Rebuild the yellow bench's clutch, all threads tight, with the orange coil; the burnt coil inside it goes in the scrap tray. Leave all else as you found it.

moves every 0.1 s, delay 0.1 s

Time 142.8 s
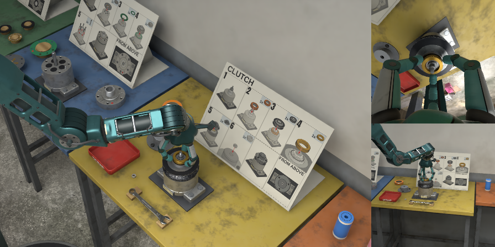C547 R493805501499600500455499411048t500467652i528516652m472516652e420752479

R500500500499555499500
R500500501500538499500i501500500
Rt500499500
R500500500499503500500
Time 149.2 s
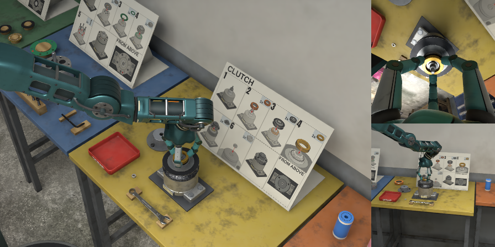C547 R493805501500600500577500436040t500471652i524514652m475514652e444727483

R499499500500504500500t500499500i501500500m499500500
R500500500500507500500t500499500i501501500m499501500
R500500499500523500500t500498500i501501500m498501500
R500500499500540500500t500498500i502501500m498501500
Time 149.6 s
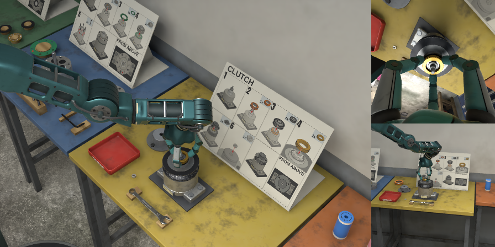C547 R493805501500600500570500429044t500469653i526515652m474515652e443729482

R499500500500551500500t500498500
R500500500500555499500
R499501500500556499500
R499501500500556500500i501501500
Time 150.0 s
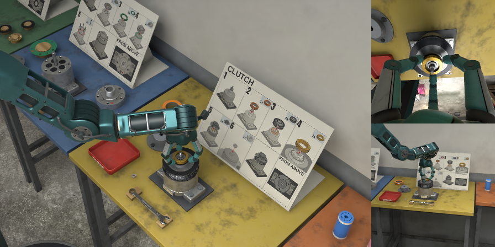C547 R493805501500600499504499400048t500467653i528516652m472516652e430744479

R499500501500556500500
R499500501500556499500m499500500
R499500501500556499500
R500500500500554499500
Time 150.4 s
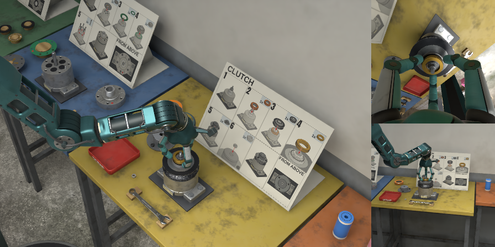C547 R493805501499600499430499429049t500467653i528516652m472516652e417754480

R500500501500537499500
R500500501500516499500
hold
hold
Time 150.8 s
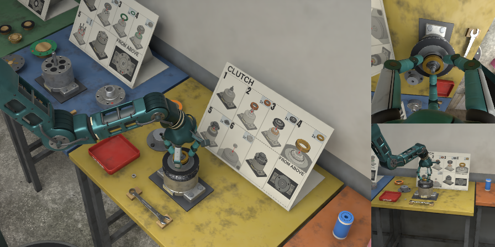C547 R493805501501600500406501466050t500467653i529516652m471517652e412756483

R500501500499498501500t500503500i499499500m501499500
R499501500499497501500t500506500i496498500m504498500
R500500500500497501500
R500500500500493501500t500506499i496498500m504498500
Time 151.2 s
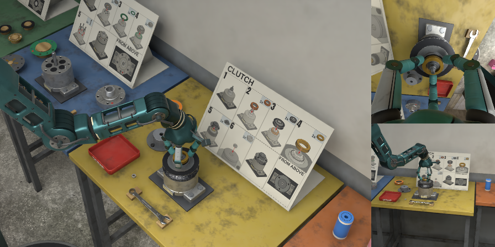C547 R493805501500600499407500463045t500470653i527515652m473516652e413756483

R499500500500475501500t500500499i499499500m499500500
R499500500500456501500t500508497i493496497m508495497
R499500499501446501500t500514494i485491493m516491493
R500500499501444500500t500520492i480488490m521488490
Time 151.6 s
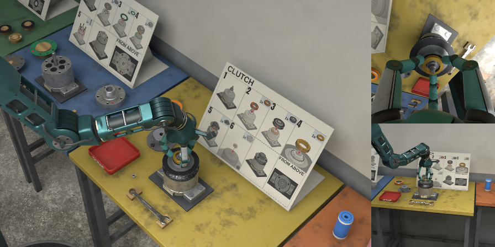C547 R493805501499600498432498427042t500471653i525515652m474515652e416754481

R500500499501443500500t500519493
R500499499501443501500
R500499499501444501500
R500500499501445501500
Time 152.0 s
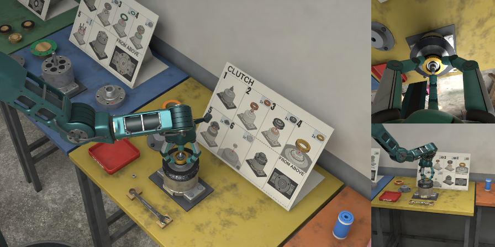C547 R493805501499600499507499400040t500472652i524514651m475514652e427747479

R500500499500450501500
R500500499500455500500
R500499499500464500500
R499499499500481501500
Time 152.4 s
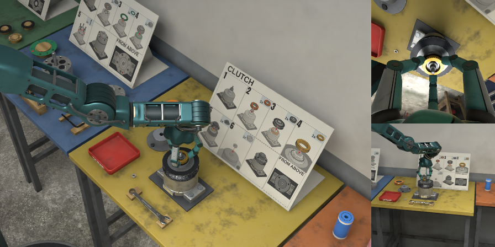C547 R493805501500600500570500429040t500472652i524514651m475514652e441732482

hold
hold
Rt500515494i484490493m516490493
R499500499500503500500t500506498i493496498m507496498
R499500499500504500500t500499500i500500501m499500500
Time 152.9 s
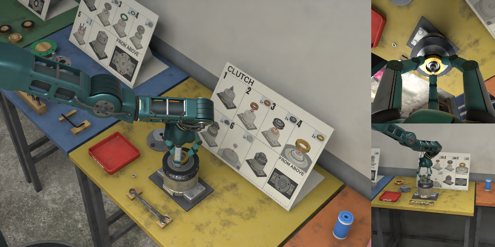C547 R493805501499600500577500436040t500472652i524514651m475514652e445726483

R500500499499507500500t500499500i501500500
R500500499499522500500t500499500i501501500m499501500
R500500499500539499500t500498500i501501499m498501500
R499500500500550499500
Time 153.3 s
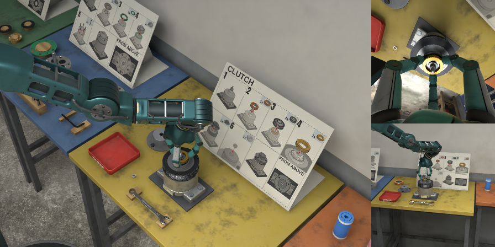C547 R493805501499600499566500425044t500469653i526515652m474515652e442731482

R499500500500555499500t500499499i501501499
R500500500500556499500
R500500500500556499500t500499500i501500501
R500500501500556499500i500500501
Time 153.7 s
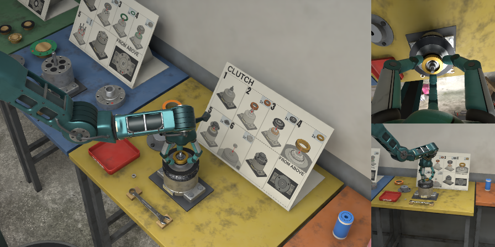C547 R493805500499600499496499400048t500467652i527516651m472516652e427747479

R499501501500556500500
R499500501500556500500i501500500m499500500
R499500501499555499500
R500500501499540499500
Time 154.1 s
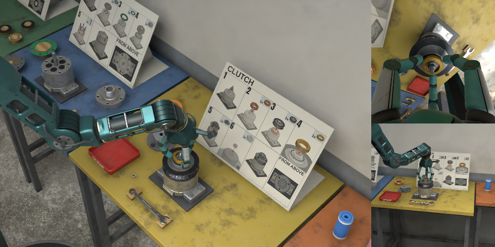C547 R493805500498600500424498435048t500467653i528516652m472516652e416754481

R501500501500518499500
hold
hold
R499500500499498500500t500501500
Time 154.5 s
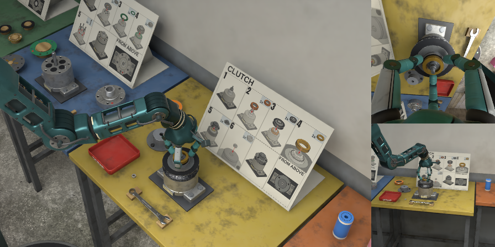C547 R493805501499600500406500466049t500467653i529516652m472516652e413756483

R499500500499497500500t500505500i496498500m504498500
R499500500500496500500t500505500
R500500500500493500500t500505500
R499500500500475500500t500500499i496498500m499500500
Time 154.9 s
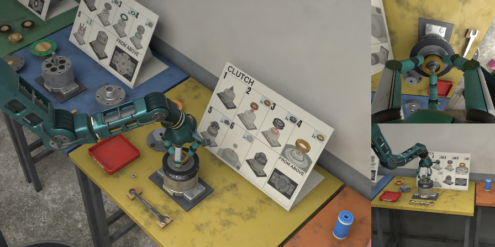C547 R493805501500600499407499462045t500469653i526515652m473515652e413756483

R499500499500456501500t500506498i495497498m506497498
R500501499500446501500t500511496i489494495m512493495
R500500500501444500500t500516494i485491493m517490493
R500500500501444500500
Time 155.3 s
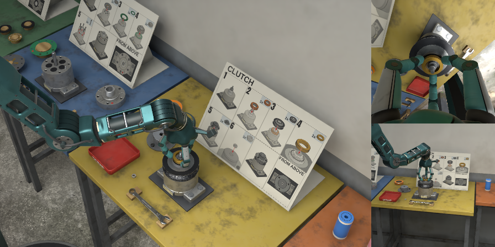C547 R493805501499600498440498420042t500470653i524514652m474515652e417753480

R500500500500445501500
R500499500500445501500
R499499500500445501500t500514495
R499499500500446501500
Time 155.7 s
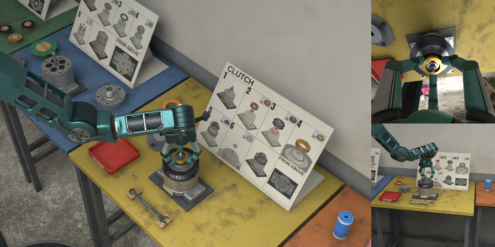C547 R493805501500600499516499401041t500471652i524514652m475514652e430744479

R500499500500449501500
R499497500501466501500
R499495500500486501500
R499494500500499500500
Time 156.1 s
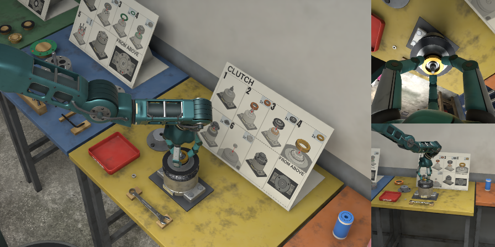C547 R493805501500600499575500434041t500471652i524514652m475514652e443729483

R500492500500504500500
R500490499500508500500
R500486500500512500500
R500485500500515500500
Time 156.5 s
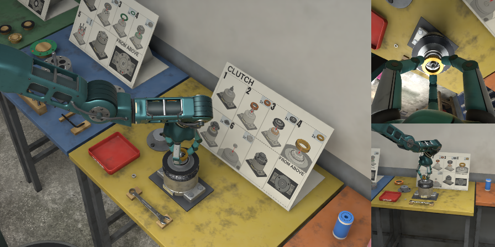C547 R493801501500600499573500431041t500471652i524514652m475514652e442731482

R500484500500517500500
R499489500500513500500
hold
Ri486491494m515490493
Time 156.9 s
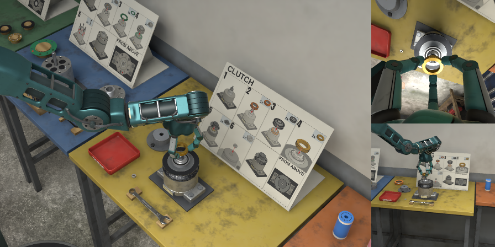C547 R493796501500600499556500417041t500471652i524514652m475514652e437737481

Ri486491494m515490493
Ri486491494m515490493
Ri486491494m515490494
R498499506500503500500i486491494m515490494
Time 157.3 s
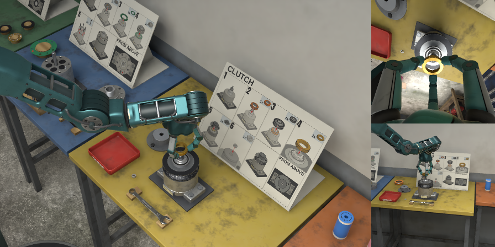C547 R493796501500600499556500417041t500471652i524514652m475514652e437737481

R493499520500510500500i486491494m515490493
R489499533500517500500i486491494m515489493
R487499538500520499500i486491494m515489493
R486499539500520499500i486490494m515489493
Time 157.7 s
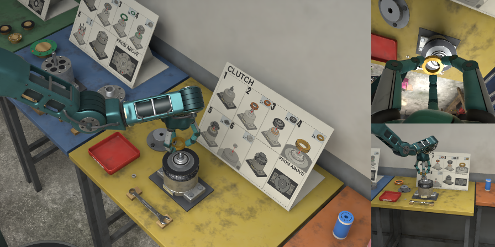C547 R491795508499600499544500410041t500471652i524514652m475514652e433741484

R486500538500520500500i486490494m515489493
R487500537501520500500i486490494m515489493
R487500537501520500500i486490494m515489493
R487501536501519500500i486490494m515489493
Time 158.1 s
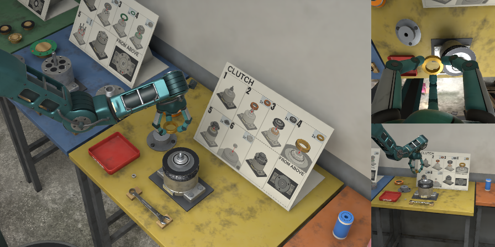C547 R485795525500600499516499401041t500471652i524514652m475514652e425747490

R488505534500519499500i486490494m515489493
R490512530500520499500i486490494m515489493
R491520525500520499500i486490494m514489493
R493526520501520500500i486490494m514489493
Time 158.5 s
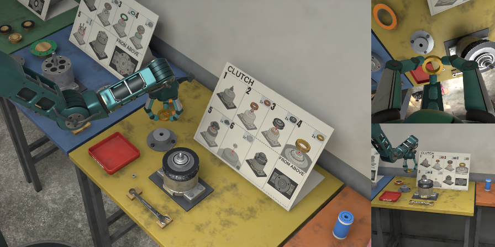C547 R481798539500600499487499401041t500471652i524514652m475514652e419750495

R494532516501519500500i487490494m514489493
R495536512500519499500i487490494m514489493
R496539511500519499500i487490494m514489493
R497539509500516499500i487490494m514489493
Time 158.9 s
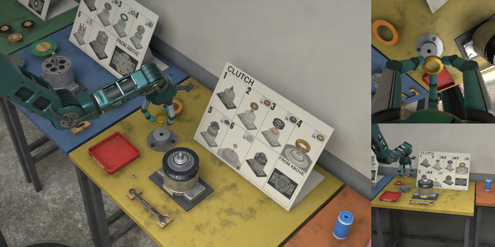C547 R478811546500600500459499409041t500471652i524514652m475514652e414752498

R498538505i487490494m514489493
R499534501i487490494m514488493
R500524500i487490494m514488493
R501514500i487490494m514488493
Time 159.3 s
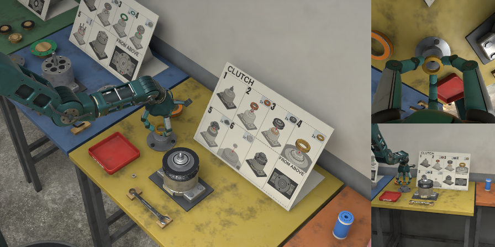C547 R477827549500600499447499415041t500471652i524514652m475514652e414751501

Ri487490494m514488493
Ri487490494m514488494
Ri487490494m514488494
Ri487490494m513488494
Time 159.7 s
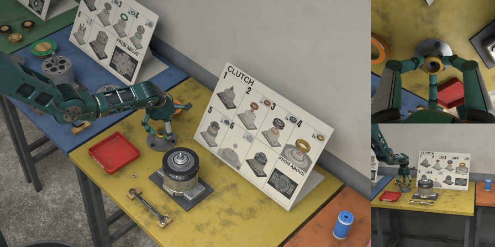C547 R477830549500600500447500415041t500471652i524514652m475514651e415750502

Rt500508498i492494497m508493497
Rt500501500i499499500m502499500
R499502499500499500500t500499500i501500500m499500500
Rt500499499i501501500m499501500
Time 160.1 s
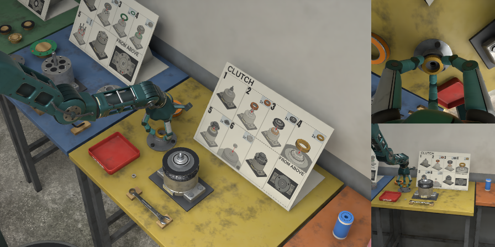C547 R477830549500600500447500415043t500469653i525514652m475515652e415750501

Rt500499499i501501499m498501500
Rt500499500i502501500m497502501
Rt500493500i507504500m491505501
Rt500493500m489506502
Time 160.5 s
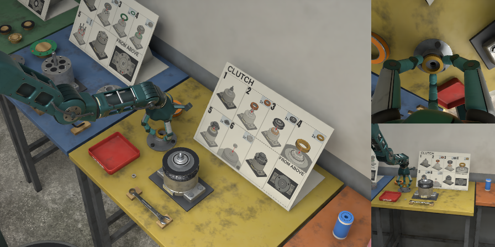C547 R477830549500600500447500415046t500467652i527516652m475515651e415750501

Rt500495500i506503501m487507502
R500500500m494503501
R501492500t500497500i504503500m497502500
R501475498500499500500t500491500i509505500m495503500
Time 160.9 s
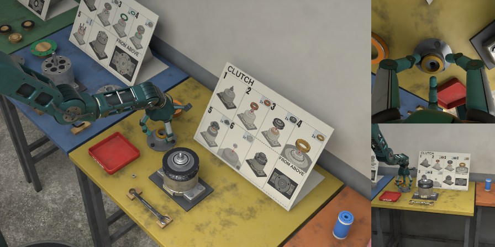C547 R477830549500600500447500415063t500461652i533519653m464521653e415750501

R502460494500498500500t500486500i513507500m490506500
R503452489500498500500t500483500i515509500m486508500
R504450485500498500500t500482500i516509500m484509500
R506450484500498501500t500482500i516510500m484509500
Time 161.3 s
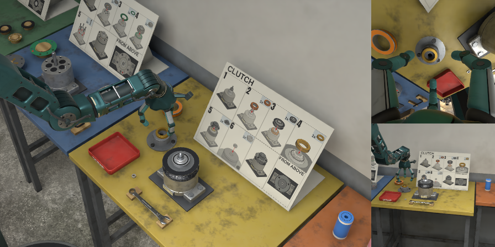C547 R478813546501600500450501414093t500445653i547527653m453527653e412753498

R507455481499498501500t500482500i516509500m484509500
R509464476499498501500
R511475468500497501500
R514487460
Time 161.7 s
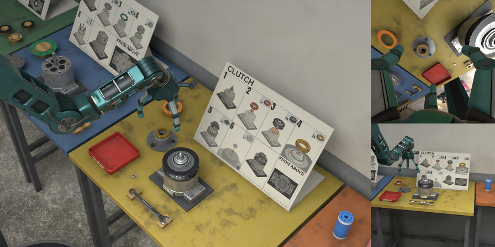C547 R481796537501600500452500412132t500425653i564537653m436537653e413753495

R517496454500498500500
R518501451499498500500
R518502450499498500500t500501500
R518502450500498501500
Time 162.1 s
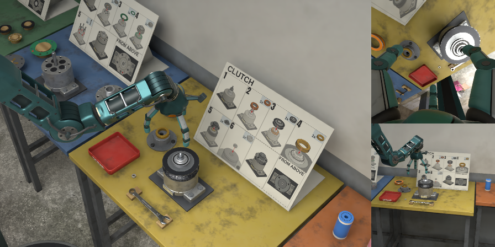C547 R488794517501600500455500411134t500424653i565537653m435538653e417753487

R515502456500498501500
R510502470
R506501484
hold
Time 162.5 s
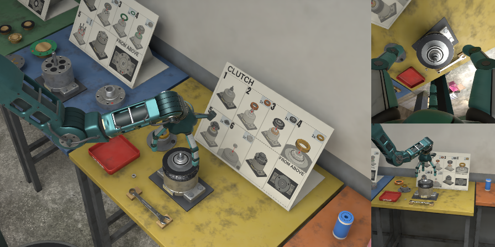C547 R493795502500600500457500410133t500425653i565538653m435538653e421751480

R500500499
hold
hold
R500511500t500504500i497498500m502499500
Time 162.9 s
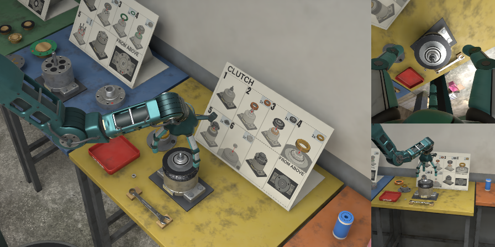C547 R493795501500600500457500410133t500425653i565538653m435538653e421751479

R500522500t500505500m503498500
R499527501i497498500
R500526501t500503500i497498500m503498500
R500526500t500500501i497498500
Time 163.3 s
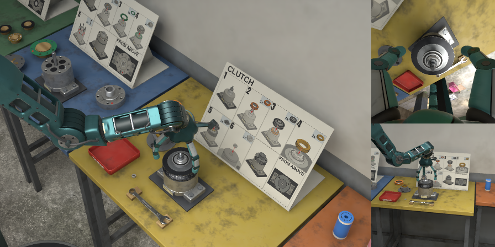C547 R493804501500600500457500410126t500430653i562536653m438536653e421751479

R500525500t500512502i482490502m517490502
R499518500500500499500t500500499i499500500m501500500
R500510500t500512500i485491500m515491500
Rt500494498i507504498m494503498
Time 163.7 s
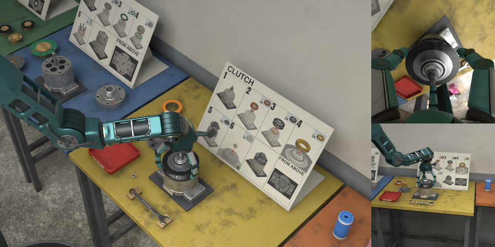C547 R493813501500600500457500410112t500435653i555532654m444532654e420752479

hold
R500501500t500493499i509505498m493504498
Rt500497500i504502499m496502499
R500500500t500507500i497498500m503499500
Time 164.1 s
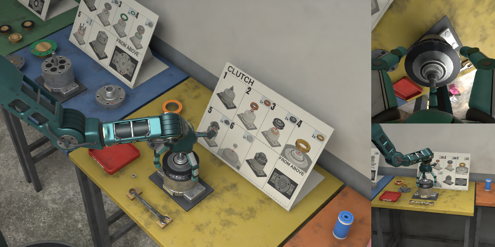C547 R493814501500600500457500410123t500430652i561535652m440535652e420752479

Rt500510501i494497501m506497501
Rt500507500
Rt500501500i495497500m505497500
Rt500495500i496497500m504498500
